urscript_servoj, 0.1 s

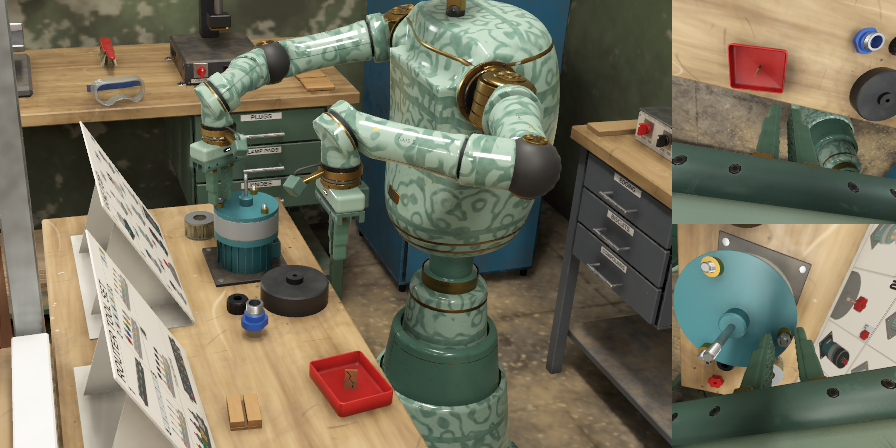R joints 82 10 -80 74 115 -115 -20, 512 -24 164, 0 0 -100, 85 52 0, 23. L joints 102 77 -93 114 132 -115 78, 392 386 241, 0 0 -100, 3 -100 0, 10. Torso joints 399. Base. Camera 822 1706 979, -27 -85 -45, -96 29 4
servoj([1.4348, 0.1718, -1.3939, 1.2915, 2.0020, -2.0155, -0.3574]) # right
rq_move(202) # right
servoj([1.7764, 1.3366, -1.6165, 1.9951, 2.2955, -2.0036, 1.3534]) # left
rq_move(233) # left
set_torso([0.399])
set_base([0.000, 0.000, 0.0000])

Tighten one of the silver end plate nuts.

servoj([1.3972, 0.1601, -1.3324, 1.2849, 1.9831, -2.0775, -0.7907]) # right
rq_move(232) # left
